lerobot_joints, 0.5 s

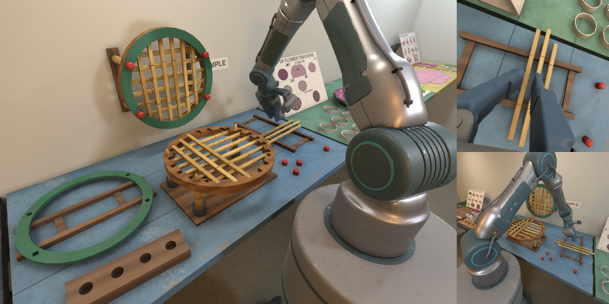R joints 14 41 100 -50 37 -75, 598 -264 88, 8 -50 -86, -98 -17 1, 18. Torso joints 160. Base. Camera -91 427 516, 71 -45 -54, -53 -85 0
{"j1.pos": 14.4, "j2.pos": 40.6, "j3.pos": 99.9, "j4.pos": -49.6, "j5.pos": 37.2, "j6.pos": -74.6, "grip.pos": 20, "t1.pos": 160.5, "forward.pos": 0.0, "left.pos": 0.0, "turn_left.pos": 0.0}

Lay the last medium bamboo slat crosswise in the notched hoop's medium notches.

{"j1.pos": 15.3, "j2.pos": 45.2, "j3.pos": 98.7, "j4.pos": -53.4, "j5.pos": 34.6, "j6.pos": -71.0, "grip.pos": 20, "t1.pos": 160.4, "forward.pos": 0.1, "left.pos": -0.1, "turn_left.pos": 0.0}
